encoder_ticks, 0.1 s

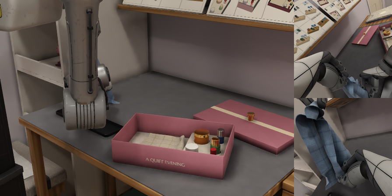R joints -3 -1 -47 90 -12 -30 77, 463 147 77, 5 79 -62, 99 -11 -5, 0, tips 17 43 135, 27 53 135, 8 52 136, -11 44 64. L joints 30 56 -56 138 31 -67 42, 484 142 267, 1 0 -100, -76 64 -1, 0, tips 18 -45 133, 26 -59 135, 6 -58 134, -11 -46 60. Torso joints 924. Base. Camera -557 -818 595, 77 52 -37, 55 -83 -3
2008,2034,1509,3066,1914,1707,2927,0,17,43,135,27,53,135,8,52,136,-11,44,64,2395,2685,1406,3616,2397,1289,2524,0,18,-45,133,26,-59,135,6,-58,134,-11,-46,60,924,0,0,2048

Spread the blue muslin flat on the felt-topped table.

2023,2094,1496,3123,1952,1681,2915,0,19,59,129,24,45,132,6,44,131,-11,45,62,2397,2684,1405,3616,2399,1286,2524,0,18,-53,131,25,-54,133,6,-54,132,-12,-47,61,924,0,0,2048
